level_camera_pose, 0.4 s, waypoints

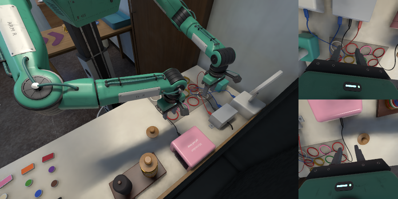R 66 540 347, -1 100 1, -84 0 -54, 40. L 287 554 492, 0 100 0, -83 0 -56, 46. Base. Camera 1479, -4 78 63, 100 5 0
R516635337499600501416500446040 L572639373500600500417500444046 B500500500

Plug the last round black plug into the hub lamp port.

done
